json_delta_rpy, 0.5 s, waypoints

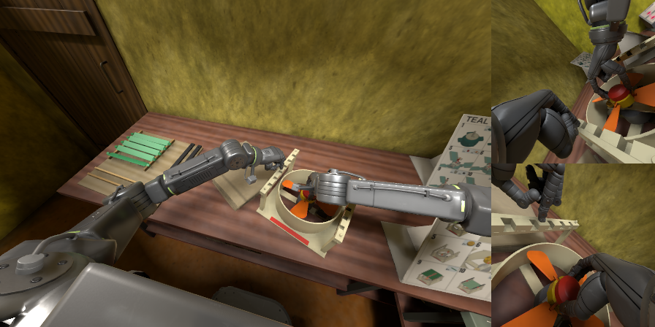R 493 -119 903, 3 1 -100, 100 -8 3, 39, tips 10 13 104, 21 63 105, 5 66 105, -9 36 47, -18 35 43. L 536 -4 946, 25 -36 -90, -52 74 -44, 0, tips 17 -37 68, 14 -43 105, 5 -36 63, -8 -34 55, -19 -33 50. Base. Head 14 49. Camera 126 18 1415, 64 16 -75, 24 -97 0

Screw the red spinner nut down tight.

{"right": {"position": {"x": 0.8, "y": -0.1, "z": -0.6}, "rotation": {"roll": 0.0, "pitch": 0.1, "yaw": -0.9}, "grip": 0.56, "thumb": {"thumb_x": -0.7, "thumb_y": -3.4, "thumb_z": 0.1}, "index": {"index_x": 0.4, "index_y": 3.5, "index_z": 0.2}, "middle": {"middle_x": 0.2, "middle_y": 3.5, "middle_z": 0.3}, "ring": {"ring_x": -0.1, "ring_y": 0.2, "ring_z": -0.1}, "little": {"little_x": 0.5, "little_y": -0.8, "little_z": 0.7}}, "left": {"position": {"x": 0.5, "y": 1.0, "z": -11.0}, "rotation": {"roll": 0.8, "pitch": 0.7, "yaw": 0.1}, "thumb": {"thumb_x": -0.1, "thumb_y": -0.1, "thumb_z": 0.1}, "index": {"index_x": 0.9, "index_y": 5.8, "index_z": -1.9}, "middle": {"middle_x": 0.0, "middle_y": 0.0, "middle_z": -0.1}, "ring": {"ring_x": 0.0, "ring_y": -0.1, "ring_z": 0.0}, "little": {"little_x": 0.0, "little_y": 0.1, "little_z": 0.6}}, "base": {"forward": 0.0, "left": 0.1, "turn_left": 0.0}}
